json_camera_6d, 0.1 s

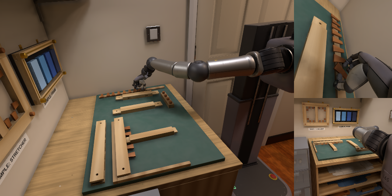R -45 -49 1019, 8 88 47, -87 -17 47, 12, tips 14 22 90, 14 57 91, 5 37 62, -8 34 55. Base. Camera 449, -8 -88 -46
{"arm": {"position": [-0.045, -0.049, 1.019], "rotation": [-0.493, 0.442, -0.750, -0.866, -0.170, 0.469], "gripper": 0.012, "thumb": [0.014, 0.022, 0.090], "index": [0.014, 0.057, 0.091], "middle": [0.005, 0.037, 0.062], "ring": [-0.008, 0.034, 0.055]}, "base": [0.000, 0.000, 0.000]}

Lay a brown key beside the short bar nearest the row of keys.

{"arm": {"position": [-0.045, -0.049, 1.019], "rotation": [-0.493, 0.442, -0.750, -0.867, -0.170, 0.469], "gripper": 0.012, "thumb": [0.014, 0.022, 0.090], "index": [0.014, 0.057, 0.091], "middle": [0.005, 0.037, 0.062], "ring": [-0.008, 0.034, 0.055]}, "base": [0.000, 0.000, 0.000]}
